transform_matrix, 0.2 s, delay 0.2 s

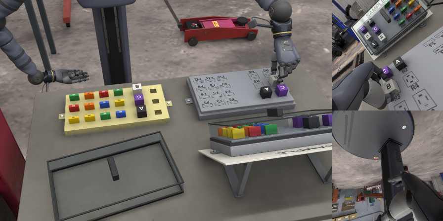R 58 -173 603, 5 98 20, -57 19 -80, 96, tips 15 -12 123, 21 106 124, 4 106 125, -13 107 122, -28 104 102. L 622 524 926, 4 0 -100, -100 2 -4, 13, tips 16 -27 123, 16 -65 125, 7 -45 63, -10 -43 56, -22 -42 51. Base. Camera 1436 -37 1666, -70 15 -70, 20 98 0
right matrix: 0.819 -0.571 0.047 0.058 0.079 0.194 0.978 -0.173 -0.568 -0.797 0.204 0.603; gripper: 0.096; thumb: 0.015 -0.012 0.123; index: 0.021 0.106 0.124; middle: 0.004 0.106 0.125; ring: -0.013 0.107 0.122; little: -0.028 0.104 0.102
left matrix: -0.021 -0.999 0.042 0.622 -1.000 0.021 -0.004 0.524 0.003 -0.042 -0.999 0.926; gripper: 0.013; thumb: 0.016 -0.027 0.123; index: 0.016 -0.065 0.125; middle: 0.007 -0.045 0.063; ring: -0.010 -0.043 0.056; little: -0.022 -0.042 0.051
base: 0.000 0.000 0.000

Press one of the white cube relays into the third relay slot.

right matrix: 0.817 -0.575 0.048 0.060 0.077 0.192 0.978 -0.171 -0.572 -0.795 0.201 0.604
left matrix: -0.026 -0.999 0.020 0.622 -1.000 0.026 -0.003 0.526 0.002 -0.021 -1.000 0.928; gripper: 0.000; thumb: 0.018 -0.059 0.111; index: 0.021 -0.033 0.111; ring: -0.010 -0.043 0.055; little: -0.021 -0.041 0.052
